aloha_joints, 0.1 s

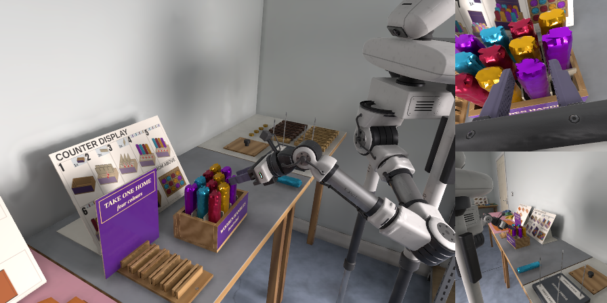R joints -95 66 74 136 101 59 -3, 688 75 177, 73 -45 -52, -53 -85 -2, 44. Torso joints 586. Base. Camera 819 915 633, -11 -91 -40, -99 10 3
[-1.656, 1.158, 1.297, 2.369, 1.762, 1.027, -0.057, 0.40, 0.586, 0.000, 0.000, 0.000]

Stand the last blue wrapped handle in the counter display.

[-1.608, 1.251, 1.233, 2.399, 1.723, 1.099, -0.168, 0.47, 0.586, 0.000, 0.000, 0.000]
